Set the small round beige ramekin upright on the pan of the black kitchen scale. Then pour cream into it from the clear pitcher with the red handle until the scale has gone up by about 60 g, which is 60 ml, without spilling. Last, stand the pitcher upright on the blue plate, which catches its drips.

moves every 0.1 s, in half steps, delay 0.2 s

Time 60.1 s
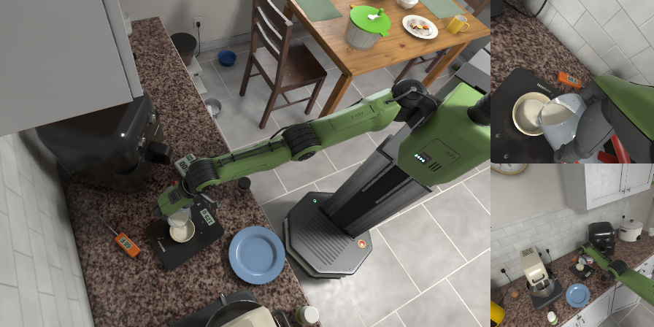C559 R469718334503598518411511455072t515504625i521595627m504587626r487590622e554665368

hold
hold
hold
hold
hold
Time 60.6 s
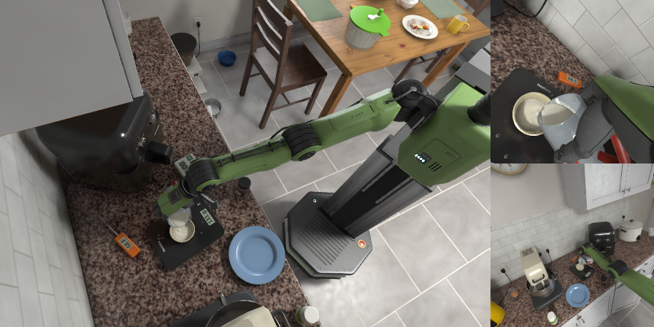C559 R469718334503598518411511455072t515504625i521595627m504587626r487590622e554665368

hold
hold
hold
Rt504541493i499487501
hold
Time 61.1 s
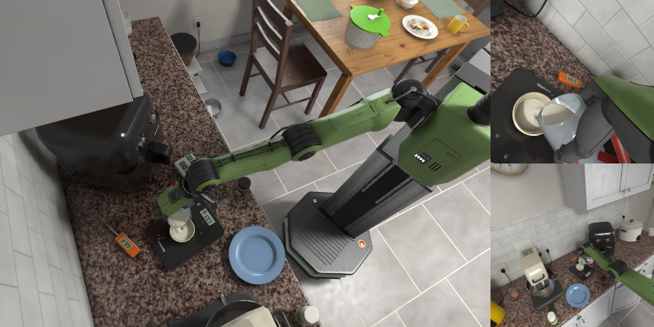C559 R469718334503598518411511455072t515504625i521595627m504587626r487590622e554665368

hold
hold
hold
hold
hold
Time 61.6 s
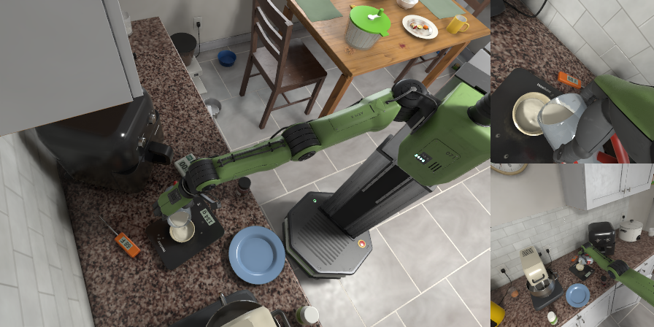C559 R469718334503598518411511455072t516504625i521595627m504587626r487590622e554665368

hold
hold
hold
hold
hold
